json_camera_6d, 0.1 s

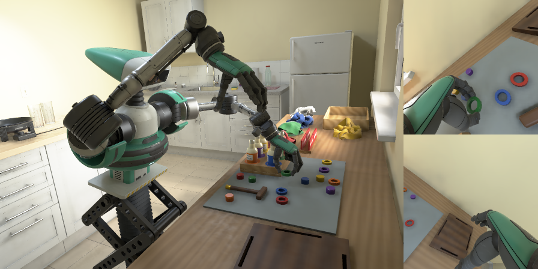R 95 -72 701, 7 96 28, 88 7 -47, 96, tips 15 -12 123, 21 106 124, 4 106 125, -13 107 122, -28 104 102. L 320 136 1052, 8 96 26, -88 -6 47, 33, tips 15 -21 124, 24 -69 126, 6 -70 125, -10 -40 61, -21 -40 55. Base. Camera 509, -8 -96 -27
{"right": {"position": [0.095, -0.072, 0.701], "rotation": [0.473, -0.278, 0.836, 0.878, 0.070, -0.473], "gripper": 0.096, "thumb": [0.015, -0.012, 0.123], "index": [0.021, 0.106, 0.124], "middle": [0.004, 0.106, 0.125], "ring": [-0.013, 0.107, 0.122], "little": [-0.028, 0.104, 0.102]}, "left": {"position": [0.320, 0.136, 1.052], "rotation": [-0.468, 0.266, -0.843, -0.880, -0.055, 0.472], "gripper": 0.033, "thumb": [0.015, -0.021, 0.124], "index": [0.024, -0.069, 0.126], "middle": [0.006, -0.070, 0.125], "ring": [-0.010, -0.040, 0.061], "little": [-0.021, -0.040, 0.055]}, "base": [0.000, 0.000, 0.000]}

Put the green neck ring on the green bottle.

{"right": {"position": [0.095, -0.072, 0.701], "rotation": [0.473, -0.279, 0.836, 0.878, 0.070, -0.474], "gripper": 0.096, "thumb": [0.015, -0.012, 0.123], "index": [0.021, 0.106, 0.124], "middle": [0.004, 0.106, 0.125], "ring": [-0.013, 0.107, 0.122], "little": [-0.028, 0.104, 0.102]}, "left": {"position": [0.315, 0.080, 1.040], "rotation": [-0.469, 0.268, -0.841, -0.880, -0.057, 0.472], "gripper": 0.018, "thumb": [0.016, -0.036, 0.121], "index": [0.023, -0.061, 0.124], "middle": [0.006, -0.063, 0.123], "ring": [-0.010, -0.041, 0.058], "little": [-0.021, -0.040, 0.053]}, "base": [0.000, 0.000, 0.000]}
